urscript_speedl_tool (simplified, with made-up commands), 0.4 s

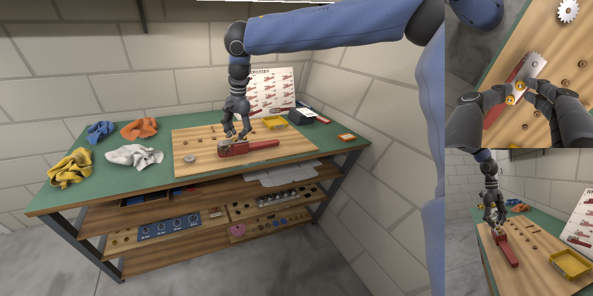R 59 394 624, 0 100 1, -73 0 69, 22, tips 0 -23 176, 15 22 178, -15 21 178. Camera 511, 0 60 80, 100 0 0

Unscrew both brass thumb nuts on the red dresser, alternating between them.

speedl(in_tool([0.005, 0.001, 0.028, 0.00, -0.02, 1.76]), a=5)
rq_move(220)
set_thumb([0.000, 0.003, 0.000])
set_index([0.000, -0.003, 0.000])
set_middle([0.000, -0.003, 0.000])
